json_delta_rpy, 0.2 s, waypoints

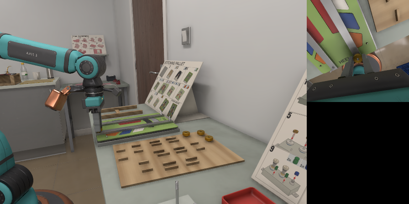R 371 -287 52, 0 1 -100, -53 -85 -1, 26. Camera 112 -980 310, 58 78 -24, 79 -61 -4

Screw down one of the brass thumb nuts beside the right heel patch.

{"arm": {"position": {"x": -0.3, "y": 0.4, "z": 1.0}, "rotation": {"roll": 0.0, "pitch": 0.0, "yaw": 23.0}, "grip": 0.37}}
